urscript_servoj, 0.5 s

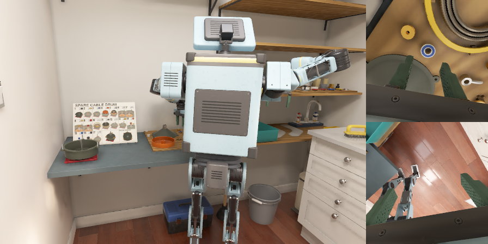R joints -20 116 29 126 108 -76 46, 326 -349 1117, 0 0 -100, 0 -100 0, 110. L joints 85 34 -101 61 90 -71 -4, 554 309 884, -1 1 -100, -53 -85 0, 47. Torso joints 520. Base. Camera -1169 5 1359, 95 16 -25, 17 -99 3
servoj([-0.3557, 2.0200, 0.5062, 2.2015, 1.8900, -1.3334, 0.8069]) # right
rq_move(0) # right
servoj([1.4909, 0.6015, -1.7675, 1.0722, 1.5701, -1.2324, -0.0721]) # left
rq_move(146) # left
set_torso([0.520])
set_base([0.000, 0.000, 0.0000])

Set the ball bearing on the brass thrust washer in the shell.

servoj([-0.3562, 2.0193, 0.5059, 2.2010, 1.8902, -1.3331, 0.8060]) # right
servoj([1.4388, 0.5504, -1.7586, 0.9818, 1.5594, -1.1936, -0.1044]) # left
set_base([0.000, 0.000, 0.0001])
